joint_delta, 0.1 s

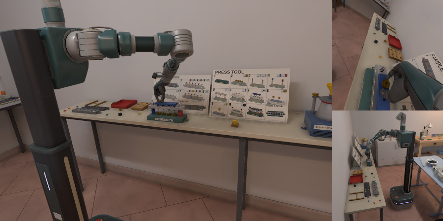R joints 85 57 -110 93 -67 37 135, 539 -180 127, -1 -1 -100, 42 91 -1, 18, tips 16 24 124, 15 69 125, 7 45 64, -10 42 57, -22 41 51. Torso joints 775. Base. Camera -548 -750 457, 85 42 -31, 42 -91 -8

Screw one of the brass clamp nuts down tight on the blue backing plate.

R451452576393614677199502t499498500i500503500m500499508r500500505l501499504 B500500500
